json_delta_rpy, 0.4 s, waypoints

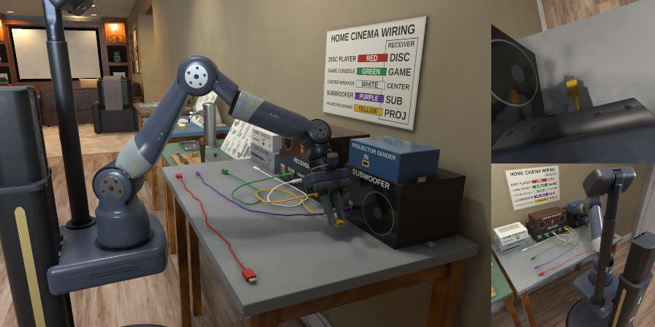R 553 -319 48, 1 -50 -87, -100 -3 0, 20. Base. Camera 32 -1000 420, 36 89 -26, 93 -38 -1

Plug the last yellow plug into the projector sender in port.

{"arm": {"position": {"x": -0.5, "y": 5.8, "z": 45.0}, "rotation": {"roll": 0.2, "pitch": 0.1, "yaw": 24.3}, "grip": 0.00}, "base": {"forward": 0.2, "left": 0.0, "turn_left": 0.0}}
